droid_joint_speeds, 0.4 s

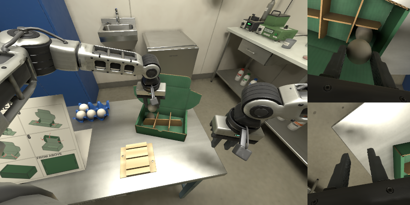R joints 102 40 -115 121 86 -70 76, 363 -138 142, 4 0 -100, -8 100 0, 30. L joints 92 33 -107 94 83 -71 74, 491 134 126, 14 1 -99, -18 98 -2, 42. Torso joints 473. Base. Head 16 45. Camera 118 22 529, 68 19 -71, 27 -96 0

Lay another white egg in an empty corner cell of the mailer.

[0.00, 0.00, 0.00, 0.00, 0.00, 0.00, 0.00, 0.73, -0.05, -0.69, -0.03, -0.37, -0.28, 0.05, 0.25, 0.64, 0.001, 0.000, 0.000, 0.000, 0.00, 0.00]
